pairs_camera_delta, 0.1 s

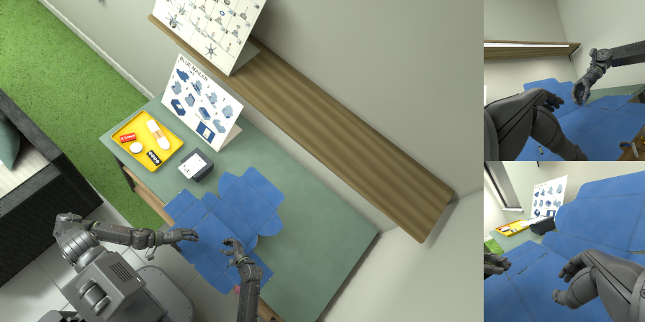R -80 371 1422, -80 10 59, 30 -78 54, 21, tips 13 23 104, 18 56 105, 3 57 105, -11 58 102, -23 60 92. L -230 360 1409, 61 52 59, -76 59 27, 81, tips 13 10 103, 18 -89 104, 3 -90 105, -11 -90 102, -24 -88 86. Base. Camera 1505, 12 -42 -90

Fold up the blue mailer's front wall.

R: position x=-16 y=-19 z=+29 rotation rx=-3.3 ry=+0.4 rz=-7.9 grip=+3 thumb thumb_x=+0 thumb_y=-2 thumb_z=+0 index index_x=+0 index_y=+1 index_z=+0 middle middle_x=+0 middle_y=+0 middle_z=+0 ring ring_x=+0 ring_y=+1 ring_z=+0 little little_x=+0 little_y=+0 little_z=+0 | L: position x=-18 y=+12 z=-11 rotation rx=+5.8 ry=+11.2 rz=-4.5 thumb thumb_x=-1 thumb_y=+0 thumb_z=+0 index index_x=+0 index_y=+0 index_z=+0 middle middle_x=+0 middle_y=+1 middle_z=+0 ring ring_x=+0 ring_y=+0 ring_z=+0 little little_x=+0 little_y=+0 little_z=+0 | base forward=+0 left=+0 turn_left=+0.0
